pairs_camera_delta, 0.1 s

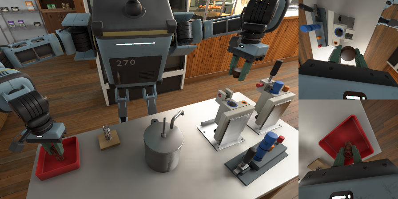R -337 186 560, 0 81 59, -100 0 0, 24. L 324 -92 574, 0 80 60, -33 -56 76, 40. Base. Camera 538, 0 -80 -60

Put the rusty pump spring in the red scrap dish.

R: position x=+0 y=+1 z=+1 rotation rx=+0.1 ry=+0.0 rz=+0.0 grip=+18 | L: position x=+0 y=+0 z=+0 grip=-10
